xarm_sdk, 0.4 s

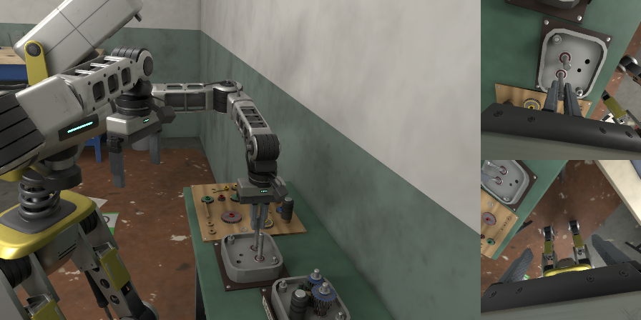R 289 -38 288, 0 0 -100, 0 -100 0, 110. L 490 165 96, 0 0 -100, -82 -57 0, 11. Base. Camera 719 -609 621, -32 86 -40, 93 37 5
right.set_servo_cartesian([289.3, -37.5, 288.3, -179.9, 0.0, 0.0])
right.set_gripper_position(850)
left.set_servo_cartesian([489.7, 164.6, 96.1, 179.8, 0.1, -55.3])
left.set_gripper_position(86)
base.move(0.0, 0.0, 0.0)

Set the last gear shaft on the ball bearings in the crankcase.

right.set_servo_cartesian([289.1, -37.5, 288.2, -179.9, 0.0, 0.0])
left.set_servo_cartesian([489.0, 164.8, 91.5, 179.7, 0.2, -55.4])
left.set_gripper_position(1)
